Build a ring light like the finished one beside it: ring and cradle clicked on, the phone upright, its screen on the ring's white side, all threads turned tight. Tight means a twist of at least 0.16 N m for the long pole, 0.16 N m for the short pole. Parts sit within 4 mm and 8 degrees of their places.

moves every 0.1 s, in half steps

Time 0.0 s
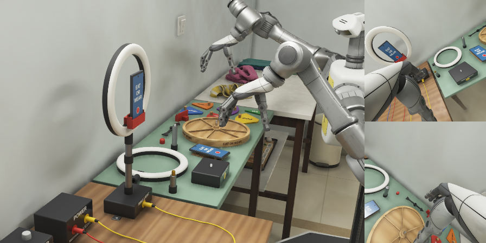C520 R540607704500600500403500526104t509490633i525612635m507613635r489613631e595570779 L550611558500600500597500474104t509510633i525388635m506387635r489387631e629622522

R502498502 L502498502
L496504516504504502500t501496501i500504501m500504500r500504500
L485512538510510502500t501493501i500507501m500507500r500507500
L472520561516516504500t501491500i500509500m500510500r500510500
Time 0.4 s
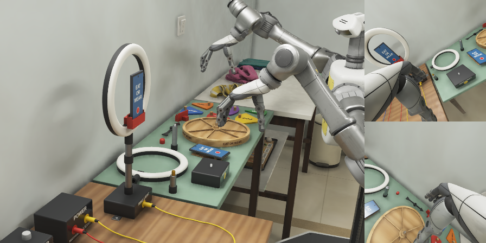C520 R540607704500600500403500526104t509490633i525612635m507613635r489613631e595570779 L547613563499600505595502470095t510504634i525394636m506393635r489392631e628623522

L462528579520520507500t502490500i500510500m500510500r500510500
L456532591524522507500t502490500i500510500m500511500r500511500
L455532595524520505500t502490500i500510500m500511500r500511500
L453528599522518503500t502490500i500510500m500511500r500511500
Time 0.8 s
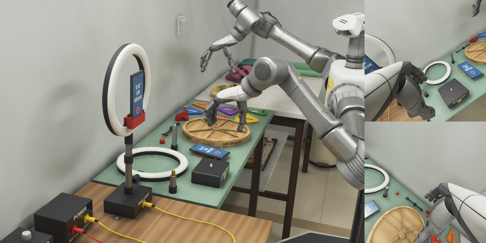C520 R540607704500600500403500526104t509490633i525612635m507613635r489613631e595570779 L538620582499598520590510457068t512491634i525407636m506407635r489407631e623624523

L453524599520516501500t502490500i500510500m500510500r500510500
L453520601518512498500t502490500i500510500m500510500r500510500
L453516603518508496500t500497500i500504500m500505500r500505500
L455512599514504494500t500498500i500504500m500504500r500504500
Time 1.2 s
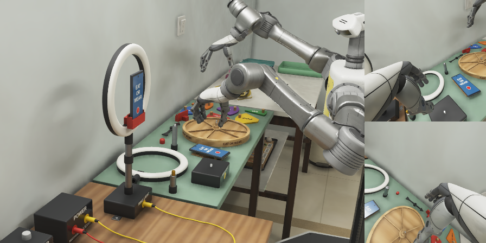C520 R540607704500600500403500526104t509490633i525612635m507613635r489613631e595570779 L528624603504595531586512451049t513482634i525417636m506417635r489417631e614615525

L458508589512502494500t500497500
L462506583508502494500t501488498i500509498m500504499e437458526
L460508585506502494500t500499500i500501500m500501500e413518536
L458512593504502496500t500501500
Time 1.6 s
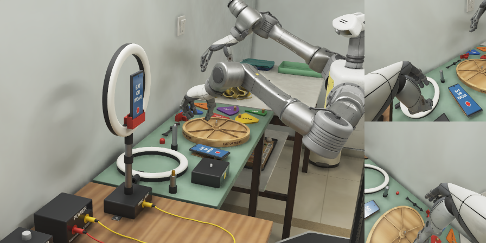C520 R540607704500600500403500526104t509490633i525612635m507613635r489613631e595569779 L519627621510593535586510450040t514477634i525422635m506420635r489419631e600607531

L455518599500506498500
L455522605494510502500i500499500m500499500
L457526609486512506500
L459532607480514509500
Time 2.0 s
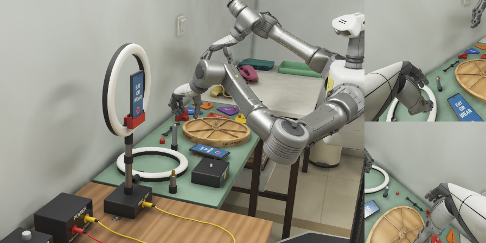C520 R540607704500600500403500526104t509490633i525612635m507613635r489613631e595570778 L510632641512595528582506443043t514479634i525420636m506419635r489419631e578618545

L461536603476518513500
R504498500 L465540595474520515500
L470536585474520515500
L474532573476516515500
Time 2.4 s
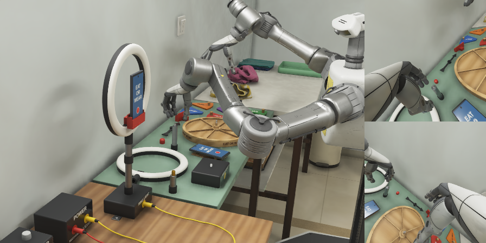C520 R540607704500600500403500526104t509490633i525612635m507613635r489613631e595569778 L502641659506599509573502431043t514479634i525420636m506419635r489419631e561623564

L480524560482512514500
L487518544486510510500
L493510526492506506500
hold
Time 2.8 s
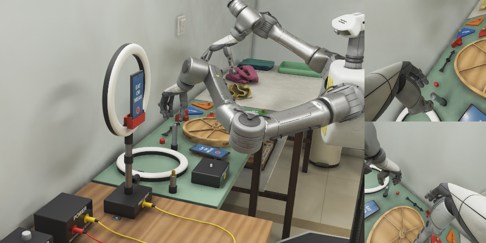C520 R540607704500600500403500526104t509490633i525612635m507613635r489613631e595569778 L499644666501600500569499427043t514479634i525420636m506419635r489419631e555623574

hold
hold
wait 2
L504496502
hold
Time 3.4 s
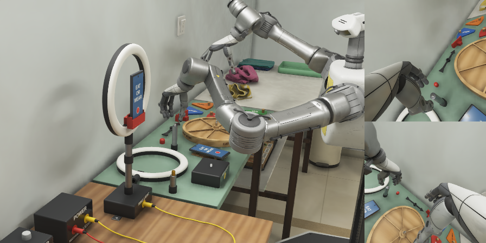C520 R540607704500600500403500526104t509490633i525612635m507613635r489613631e595569778 L499644666500600500569500427043t514479634i525420636m506419635r489419631e555624574

hold
hold
L502512500500496500500
L500530500500494500500
L500548500500492500500
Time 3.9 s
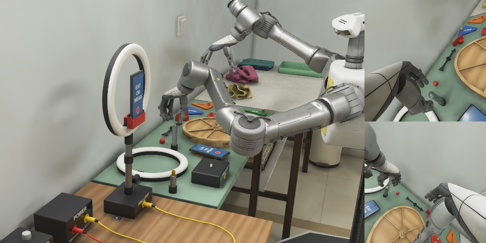C520 R540607704500600500403500526104t509490633i525612635m507613635r489613631e595569778 L499648666500600500571500429043t514479634i525420636m506419635r489419631e556625574

L500556500500492502500t500499500i500503500m500502500r500502500
L502554500t501496501i500506500m500505500r500505500
L504548500r500505500
L504538502t501496500m500504500r500504500
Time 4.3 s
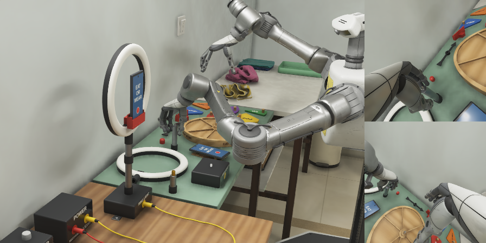C520 R540607704500600500403500526104t509490633i525612635m507613635r489613631e595569778 L499660666500600500573500432035t514475635i525425636m506424635r489424631e557632573

L504526502t500495499i500503499
L502512500t500498500i500500499
Li500499500
L502498502
Lt500499500i500500501m500501500r500502500
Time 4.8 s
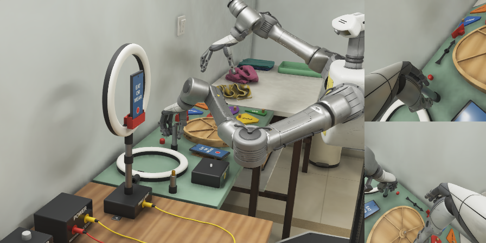C520 R540607704500600500403500526104t509490633i525612635m507613635r489613631e595569778 L499662666500600500573500432032t515473634i525425635m506425635r489425631e558634573

Lt501495500i500504500m500505500r500505500
Lt501494500i500505500r500505500
Lt501495500i500506500m500505500r500505500
Lt501495500i500505500m500505500r500505500
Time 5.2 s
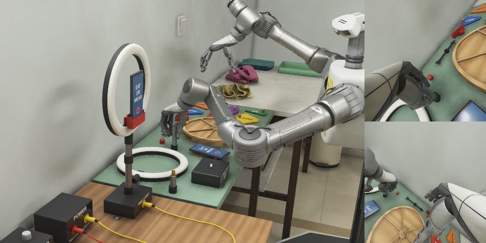C520 R540607704500600500403500526104t509490633i525612635m507613635r489613631e595569778 L499662666500600500573500432020t516467634i525431636m506431635r489431631e558634573

Lt501496500i500506500m500505500r500505500
Lt501496500i500506500m500505500r500505500
Lt500501500i500501500m500505500r500505500
Lm500505500r500505500
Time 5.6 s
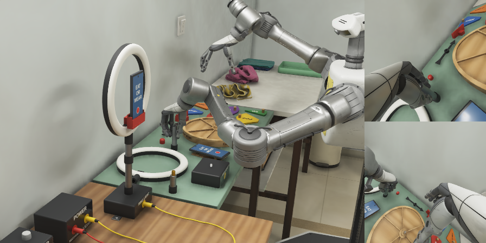C520 R540607704500600500403500526104t509490633i525612635m507613635r489613631e595569778 L499662666500600500573500432015t516467635i525434636m506437636r489438631e558634573

Lt501497499i500503499m500500499r500505500
Lt501487497i499508498m500501499
Lt502481494i499511497m500502498
Lt502482495m500504499
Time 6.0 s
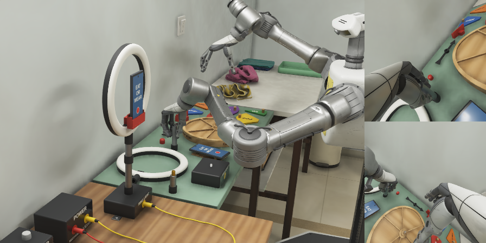C520 R540607704500600500403500526104t509490633i525612635m507613635r489613631e595569778 L499662666500600500573500432012t516464634i526435636m506437635r489442631e558634573

Lt501484495i498511496m500504498
Lt501485495i497512496
Lt501485495
Lt501485496
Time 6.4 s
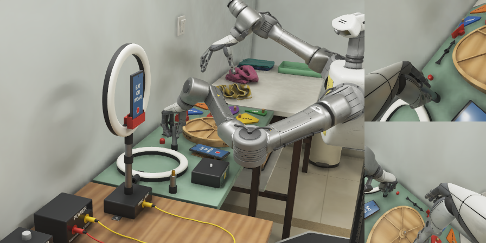C520 R540607704500600500403500526104t509490633i525612635m507613635r489613631e595569778 L499662666500600500573500431011t516464634i525435636m506437635r489442631e558634573

L502494500t501485496
L502474500t501485495
L502452500t501485495m500503499
L504434500t501484495i498513496
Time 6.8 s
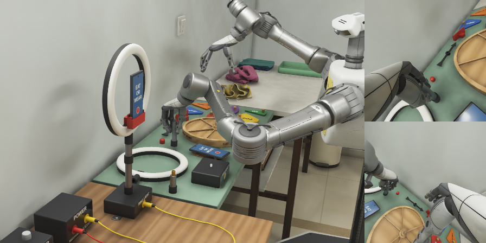C520 R540607704500600500403500526104t509490633i525612635m507613635r489613631e595569778 L499656666500600500573500432011t516464634i525435636m506437635r489442631e557632573

L506430498t501484495m500504499
L508438496t501485496i498512496
L508454494t501485495
L508474496t501485495m500503498
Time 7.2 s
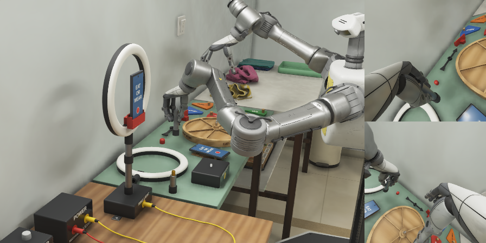C520 R540607704500600500403500526104t509490633i525612635m507613635r489613631e595569778 L500645665500600500573500432011t516464635i525435636m506437635r489442631e556625573

Lt501485495
Lt501485495
Lt501485495m500503499
Lt501485495
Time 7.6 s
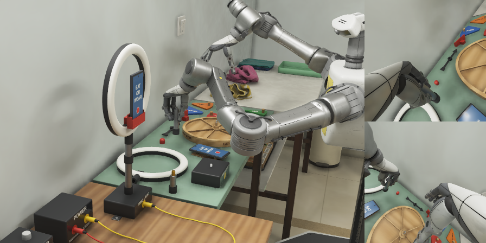C520 R540607704500600500403500526104t509490633i525612635m507613635r489613631e595569778 L500645665500600500573500432011t516464634i525435636m506437635r489442631e556625573

R504494502 L502494500t501485495
R504488502e498492500 L502486500t501485495e498488502
R502480502e498484500 L502478500t501485495e498478502
R502472500e498476500 L504470502t501485495i498513495e498472502
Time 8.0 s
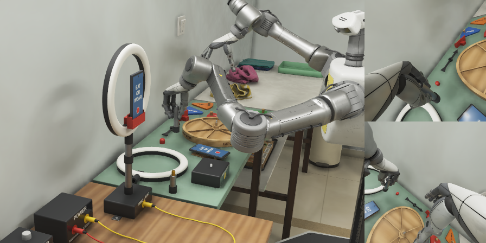C520 R540604704500600500403500526104t509490633i525612635m507613635r489613631e595567778 L500642665500600500573500432011t516464634i525435636m506437635r489442631e556622573

R504466500e498472500 L504466502t501485495e498468504
R504458502e498464500 L502458502t501485496e498462504
R504452502e498460500 L502450500t501485495e498458504
R502448502e500456500 L502446500t501485495e498456506
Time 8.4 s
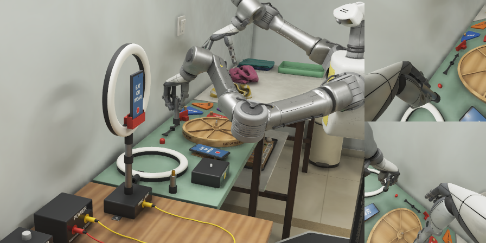C520 R540595704500600500403500526104t509490633i525612635m507613635r489613631e595559778 L500633665500600500573500431011t516464634i525435636m506437635r489442631e556614573

R502450500e498458500 L502450500t501485495e498456504
R502452502e498458500 L502452502t501485495e498456504
R504452502e498458500 L502452502t500485495e498456504
R504454502e498458500 L504452502t500485495e498458504
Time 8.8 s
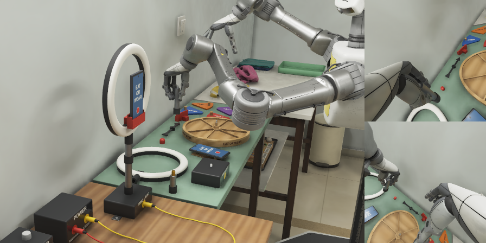C520 R540585704500600500403500526104t509490633i525612635m507613635r489613631e595550778 L500623665500600500573500431012t516464634i525435636m506438635r489442631e556604573

R504454500e498458500 L504454500t500485495e498458504
R502454500e498460500 L504454500t500485495e498458504
R502452502e498460500 L502452502t500485495e498458504
R504456502e498460500 L502454502t500485496e498458504
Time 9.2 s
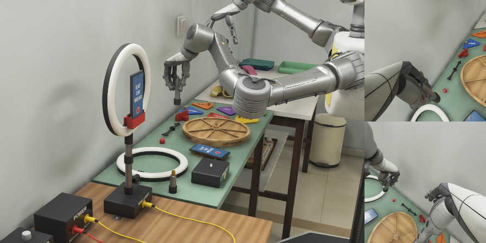C520 R540575704500600500403500526104t509490633i525612635m507613635r489613631e595540778 L500614665500600500573500431012t516464634i525435636m506438635r489442631e556595573

R504454502e498460500 L502454502t500485496e498456504
R504456502e498462500 L504456500t500485495e498458504
R502456502e498462500 L504456500t500485495e498460504
R502458502e498462500 L502456502t500485495e498462504
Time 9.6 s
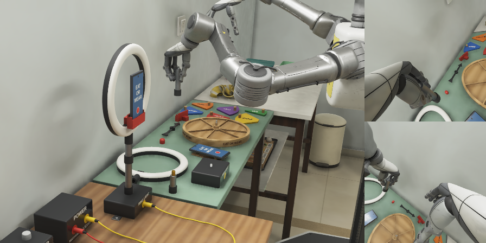C520 R540567704500600500403500526104t509490633i525612635m507613635r489613631e595531778 L500605665500600500573500432012t516464634i525435636m506438635r489442631e556586573

R504458500e498462500 L502456502t500485495e498460504
R504458502e498462500 L504456502t500485495m500502499e498460504
R504454502e498460500 L504454500t500485495e498460504
R504454502e498460500 L502454500t500485495e498460504
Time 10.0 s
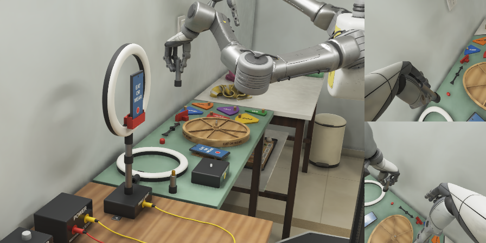C520 R540558704500600500403500526104t509490633i525612635m507613635r489613631e595523778 L500596665500600500573500432012t516464634i525435636m506438635r489442631e556577573

R504454500e498460500 L502452502t500485495e498458506
R502458502e498462500 L504456502t500485495e498458504
R502458502e498464500 L504458502t500485496e498460504
R504460502e498466500 L504460502t500485496e498464504
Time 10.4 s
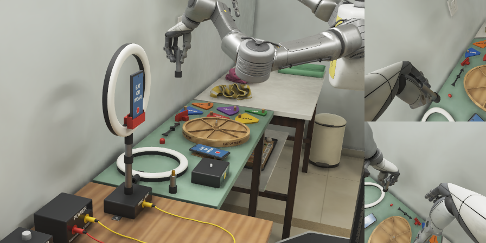C520 R540549704500600500403500526104t509490633i525612635m507613635r489613631e595514778 L500588665500600500573500432012t516464634i525435636m506438635r489442631e556568573

R504460500e498466500 L502458502t500485496e498464506
R504458502e498464500 L502456502t500485495e498462506
R504456502e498462500 L504456500t500485495e498460504
R504458502e498462500 L504456500t500485495e498462504
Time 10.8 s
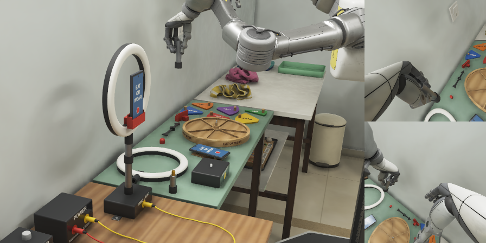C520 R540541704500600500403500526104t509490633i525612635m507613635r489613631e595505778 L500579665500600500573500432012t516464634i525435636m506438635r489442631e556560573

R504460502e498464500 L504458502t500485495e498462504
R504458502e498464500 L502458502t500485495e498462506
R504458502e498464500 L502458502t500485495e498462504
R504458502e498464500 L504458502t500485495e498462504
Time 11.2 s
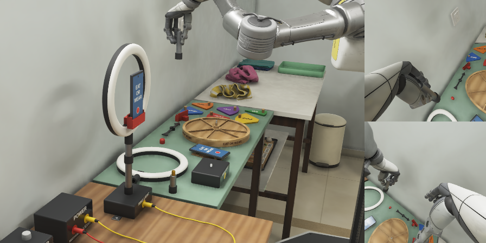C520 R540532704500600500403500526104t509490633i525612635m507613635r489613631e595497778 L500571665500600500573500431012t516464634i525435636m506438635r489442631e556552573

R504458500e498464500 L504458502t500485496e498462504
R504458500e496464500 L504458500t499485496e498462504
R504462502e496464502 L504460500t499485496e498462504
R502468502e496466502 L504466502t499485495e500466504
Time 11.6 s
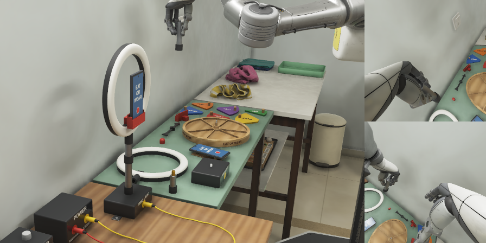C520 R540524704500600500403500526104t509490633i525612635m507613635r489613631e595489778 L500563665500600500573500432012t516464635i525435636m506438635r489442631e556543573

R502476502e496476502 L504474502t499485495e498474504
R504484502e498488500 L504482502t499485495e500484506
R504490502 L502488502t499485495
Lt499485495
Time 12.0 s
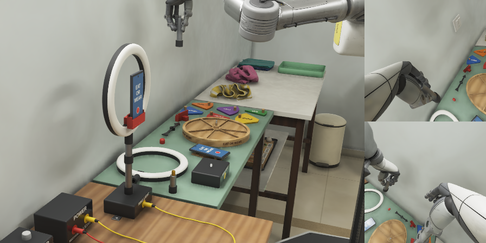C520 R540522704500600500403500526104t509490633i525612635m507613635r489613631e595485778 L500560665500600500573500432012t516464634i525435636m506438635r489442631e556539572

Lt499485495
Lt499485495
Lt499485496
Lt499485496
Lt499485496 B503505500
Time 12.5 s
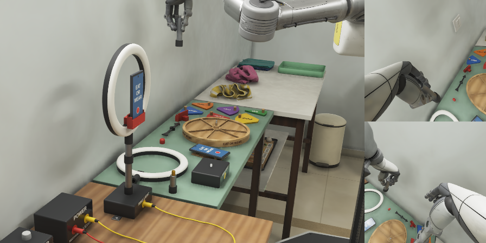C520 R540522704500600500403500526104t509490633i525612635m507613635r489613631e595485778 L500560665500600500573500432012t516464635i525435636m506438635r489442631e556539573

Lt499485495m500502500 B511516500
Lt499485495 B520529500
Lt499485495 B527540501
Lt499485495m500502499 B531545501
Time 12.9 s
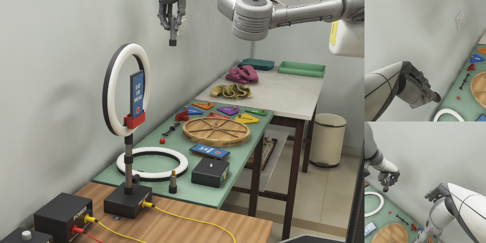C520 R531521698499600500403499526104t509490633i525612635m507613635r489613631e585485770 L491559658499600499573500431012t516464635i525435636m506438636r489442631e547539564

Lt499485495 B531544501
Lt499485495 B526537501
Lt499485495 B517525500
Lt499485495 B507511500
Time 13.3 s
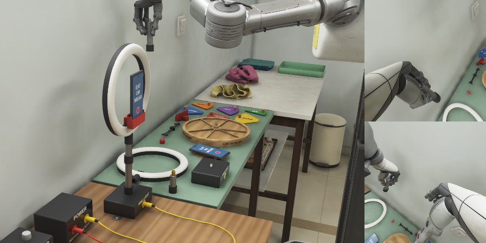C520 R514522681500600501403500525104t509490633i525612635m507613635r489613631e571484758 L474561642500600501573500432012t516464634i525435636m506438635r489442631e532539552

Lt499485495
Lt499485495
Lt499485495
Lt499485495
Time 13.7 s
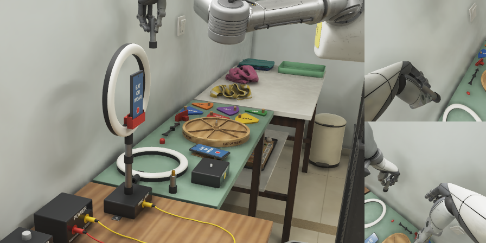C520 R517521685499600500403499526104t509490633i525612635m507613635r489613631e571484758 L477559645499600500573500432012t516464634i525435636m506438635r489442631e532539552

Lt499485495
Lt499485495
Lt499485495
Lt499485495
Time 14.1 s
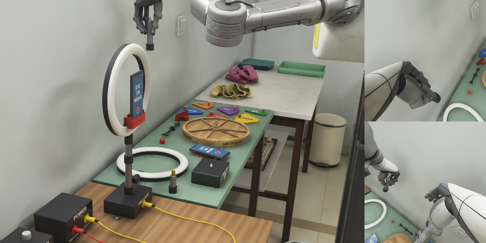C520 R515522682500600501403500525104t509490633i525612635m507613635r489613631e570485757 L475560643500600500573500432012t516464634i525435636m506438635r489442631e532539551

Lt498485495
Lt498485495
Rt500503501i500503499m500501500 Lt498485495
Rt503523505i501514494m500509499r500503499 Lt498485495
